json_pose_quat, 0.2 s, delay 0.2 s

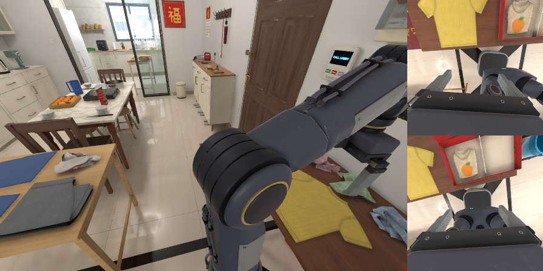R 376 15 425, 0 0 -100, 0 -100 0, 110. L 304 325 403, 0 0 -100, 0 -100 0, 110. Base. Head 86 34. Camera -23 88 677, 6 82 -56, 100 -7 0
{"right": {"position": [0.376, 0.015, 0.425], "rotation": [0.000, 1.000, 0.000, -0.001], "gripper": 0.110}, "left": {"position": [0.304, 0.325, 0.403], "rotation": [0.001, 1.000, 0.000, -0.001], "gripper": 0.110}, "base": [0.000, 0.000, 0.000], "head": [1.500, 0.599]}

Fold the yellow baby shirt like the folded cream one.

{"right": {"position": [0.376, 0.017, 0.424]}, "left": {"position": [0.304, 0.326, 0.403]}, "base": [0.005, 0.123, 0.051]}
